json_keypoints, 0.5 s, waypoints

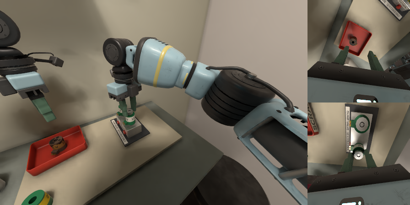R 591 16 131, 0 -1 -100, 69 -72 0, 34. L 551 254 181, -1 0 -100, -71 -71 1, 58. Base. Camera 247 -17 364, 85 -16 -51, -19 -98 0
{"right": {"points": [591.6, 16.6, 251.0, 572.5, 35.5, 130.9, 610.2, -3.5, 131.0]}, "left": {"points": [551.6, 253.8, 301.5, 523.1, 226.1, 181.7, 578.2, 281.5, 181.2]}, "base": [0.0, 0.0, 0.000]}

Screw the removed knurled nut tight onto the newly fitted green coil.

{"right": {"points": [591.9, 16.9, 251.6, 590.8, 35.3, 131.6, 591.7, -1.9, 131.7]}, "left": {"points": [551.8, 253.8, 301.4, 523.6, 225.7, 181.7, 577.8, 281.9, 181.1]}, "base": [-0.1, -0.3, 0.000]}
